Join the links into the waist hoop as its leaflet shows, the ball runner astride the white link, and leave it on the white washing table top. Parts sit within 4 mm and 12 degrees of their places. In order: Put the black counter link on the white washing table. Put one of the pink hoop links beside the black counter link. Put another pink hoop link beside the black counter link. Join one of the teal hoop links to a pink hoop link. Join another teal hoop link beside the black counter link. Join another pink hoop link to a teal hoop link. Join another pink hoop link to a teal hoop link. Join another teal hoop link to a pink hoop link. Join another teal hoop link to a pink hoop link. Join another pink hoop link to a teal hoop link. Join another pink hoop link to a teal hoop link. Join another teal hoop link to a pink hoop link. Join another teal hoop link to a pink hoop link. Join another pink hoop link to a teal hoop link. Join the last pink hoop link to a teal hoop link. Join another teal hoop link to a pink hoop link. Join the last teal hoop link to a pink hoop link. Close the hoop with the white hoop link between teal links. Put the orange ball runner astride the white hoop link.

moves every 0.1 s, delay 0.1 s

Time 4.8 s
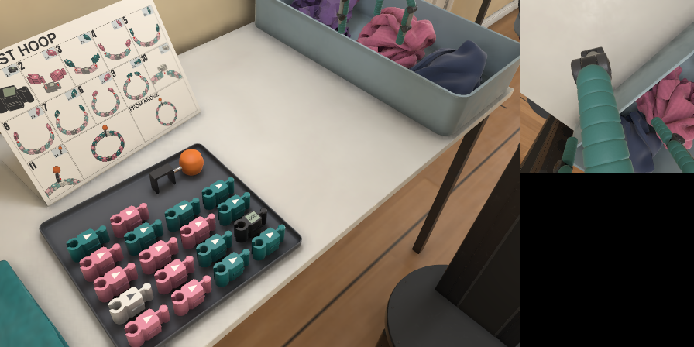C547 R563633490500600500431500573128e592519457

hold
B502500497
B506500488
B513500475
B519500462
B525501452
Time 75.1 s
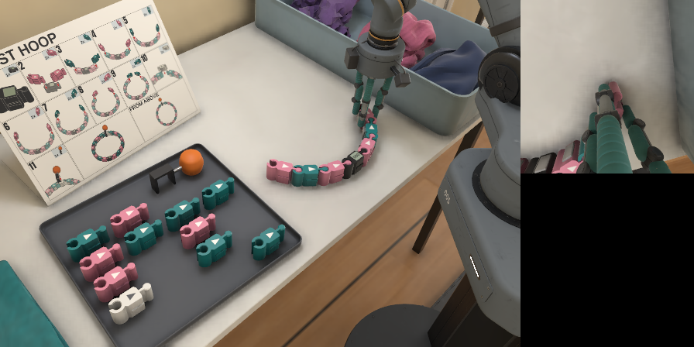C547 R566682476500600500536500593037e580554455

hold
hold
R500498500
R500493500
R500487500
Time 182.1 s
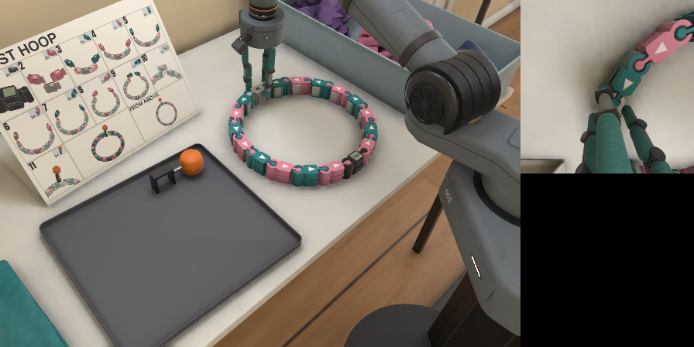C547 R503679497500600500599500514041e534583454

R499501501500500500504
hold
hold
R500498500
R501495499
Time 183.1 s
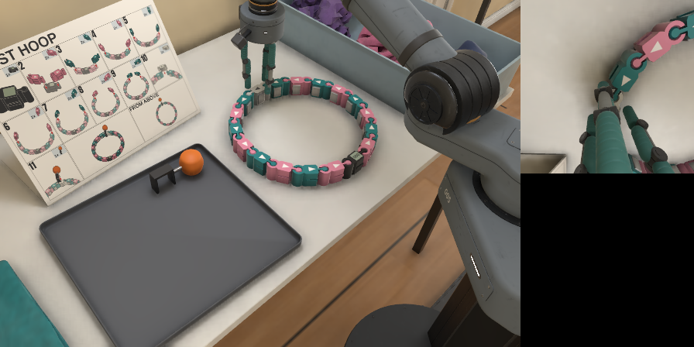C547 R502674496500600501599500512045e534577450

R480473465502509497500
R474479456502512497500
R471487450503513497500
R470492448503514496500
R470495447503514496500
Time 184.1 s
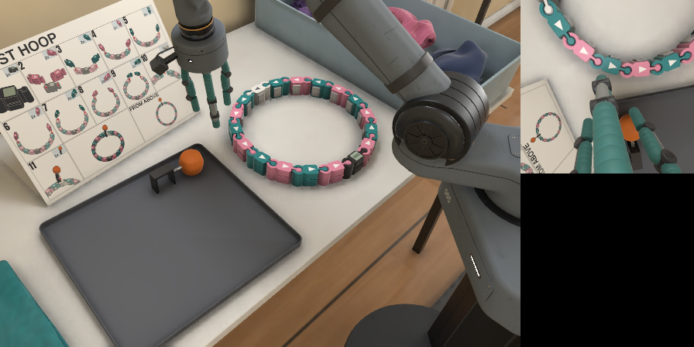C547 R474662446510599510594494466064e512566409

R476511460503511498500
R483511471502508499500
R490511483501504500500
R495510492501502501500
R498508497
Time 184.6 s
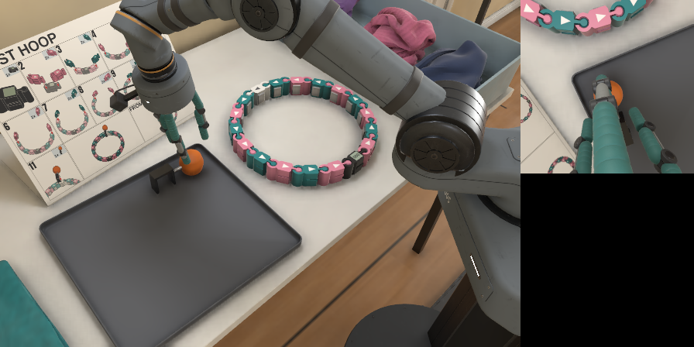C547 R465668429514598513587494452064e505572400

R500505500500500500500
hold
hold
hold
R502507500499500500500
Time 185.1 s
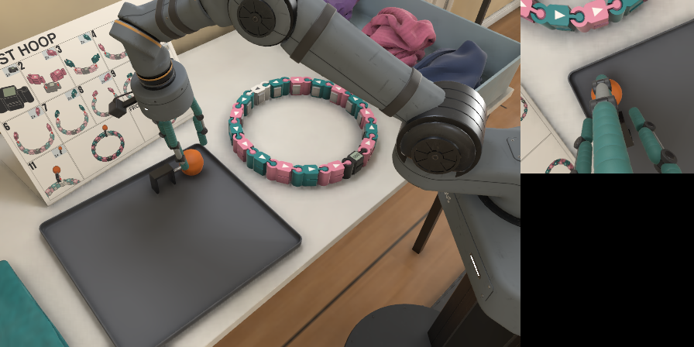C547 R465670429514598513587494451064e505573400

R503513501
R502515502
R501513502
R502512502
R502511501
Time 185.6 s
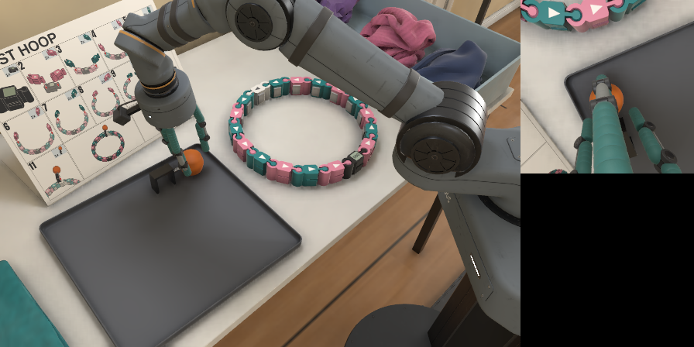C547 R466676430514598512587493451064e504576401

R502512501
R502511501
R501507501
R500502500500500500474
hold
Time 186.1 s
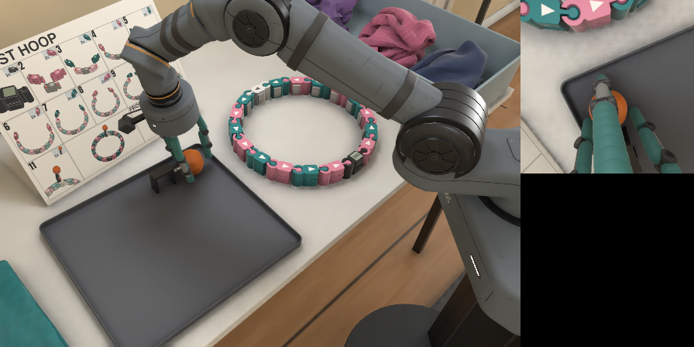C547 R467681430514598512587493451064e503578402

hold
hold
hold
hold
hold
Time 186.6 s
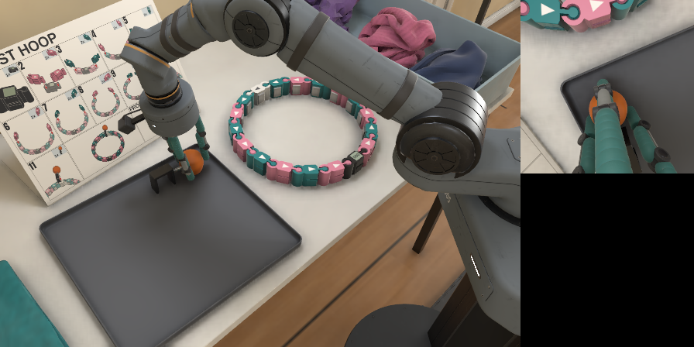C547 R467681430515598512587493451051e503578402

hold
R500499500
R500493500
R500484500
R500473500
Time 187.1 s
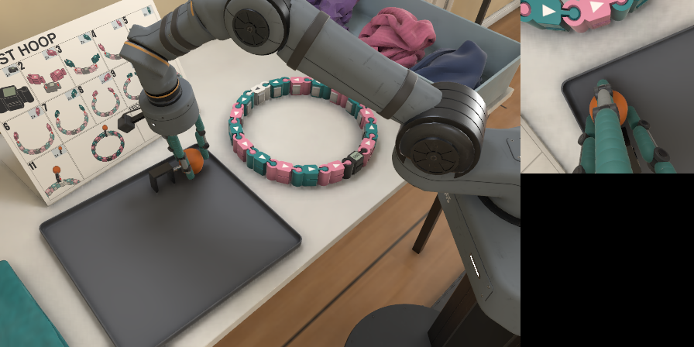C547 R467678430515598512587493451050e504576401

R500467502500499501500
R502468509499495500500
R506473519498489500500
R511477533497481501500
R515480544497474501500
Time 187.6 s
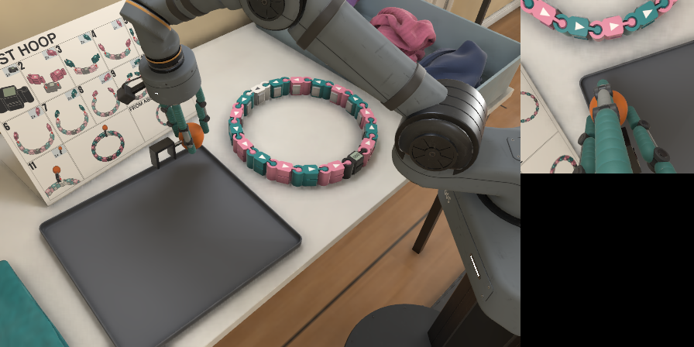C547 R469663438511599512594493467050e510567405

R517486553497469501500
R518493557498466501500
R519497560499464501500
R519498559499464501500
R519499559500464502500
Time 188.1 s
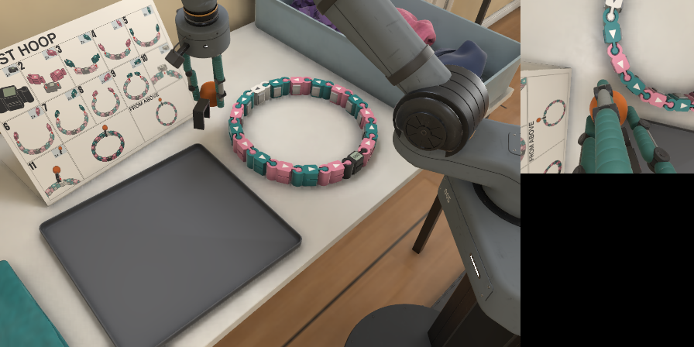C547 R478659469502599513596495529050e520565425

R518500559501464502500
R518505560502463502500
R518511558503464501500
R516513550503470501500
R512513539503476501500
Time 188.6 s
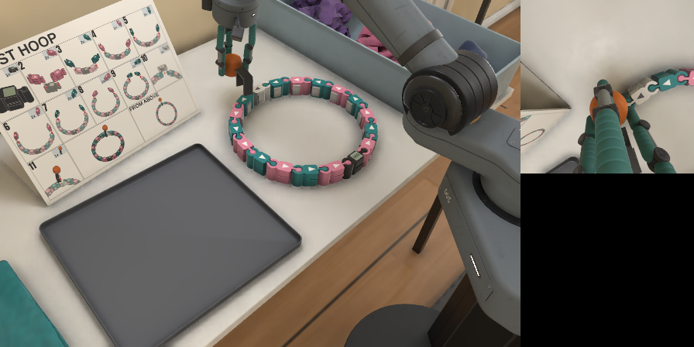C547 R487663499491599513559495580050e531574447

R507512526502483501500
R503512515502490501500
R501510506
R500507501
R500503499500500500500
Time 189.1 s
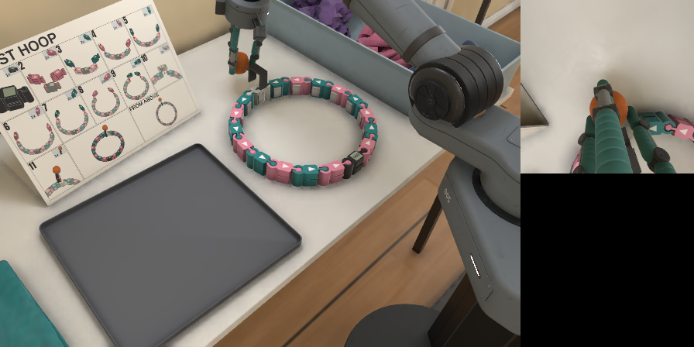C547 R489669507487598514545493589050e534580453

hold
hold
hold
hold
R500500499500498501500
R500502499501497502500
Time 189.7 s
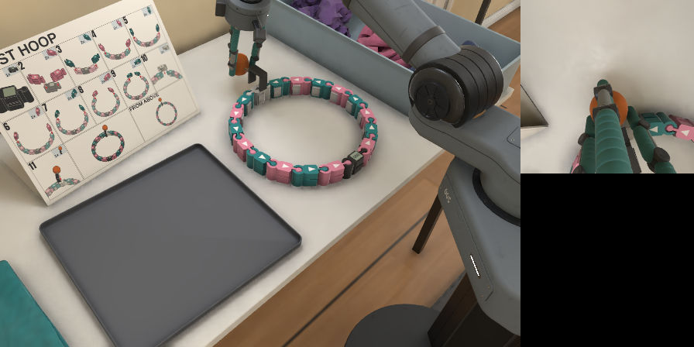C547 R489670507487598513544494590050e534580453

R500504500
R500507499
R500511499
R500513500
R501514500
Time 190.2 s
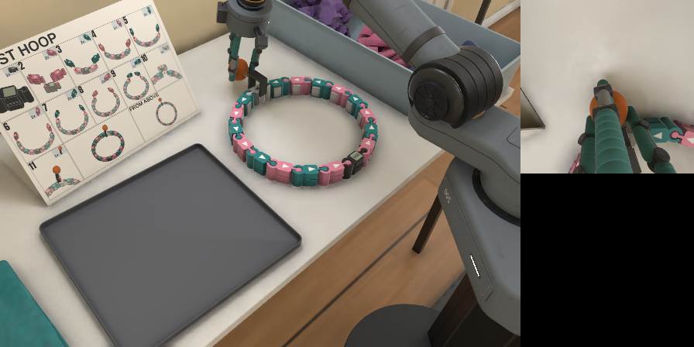C547 R489675507485598514543493590050e534581453

R501515500
R500515500
R500513500
R500509500
R500506499
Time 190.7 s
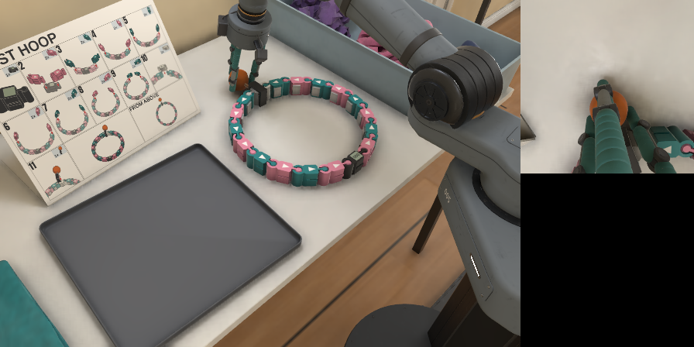C547 R489682507485598514543493590050e533585454

hold
hold
R500501501500500500513
hold
R500500500
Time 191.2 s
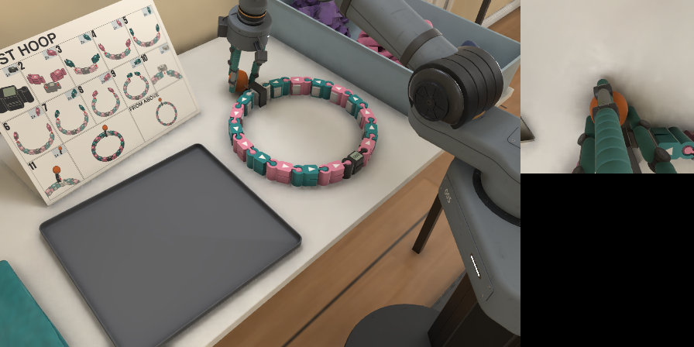C547 R489682507485598515543493590058e533585454

hold
hold
hold
R500499499
R501495498
R503485497499500500500
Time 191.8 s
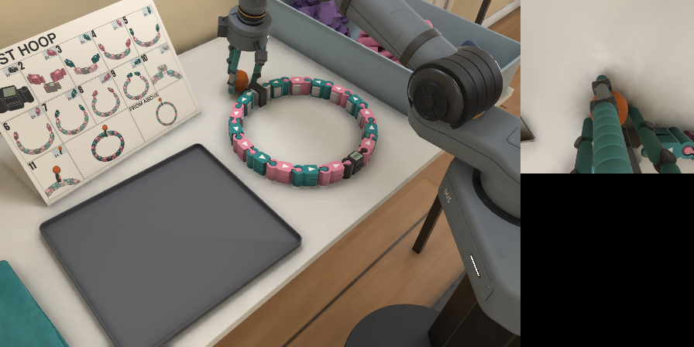C547 R489681507485598515543493590063e533584454

R505471495
R508462492499500499540
R512461485497500497540
R516464480495500495540
R519468477493500494540
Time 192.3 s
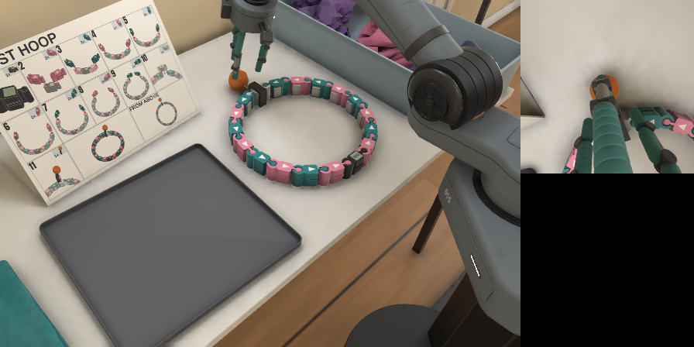C547 R493665502487598512543495590070e537570449

R518474478492500493540
R516480481492500493540
R511487486494500494537
R507492491496500496500
R504496495497500497500
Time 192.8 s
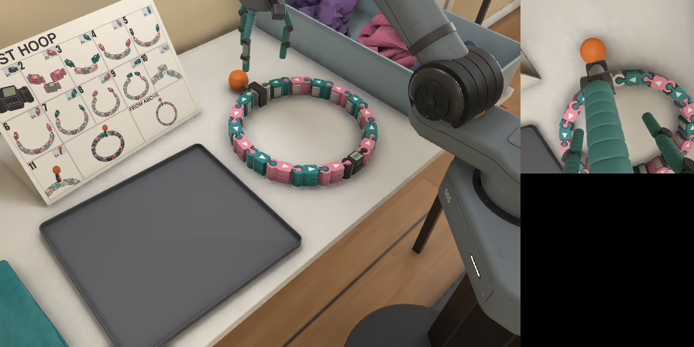C547 R501653493497600501542500591113e539565447

R502499498
hold
hold
hold
hold
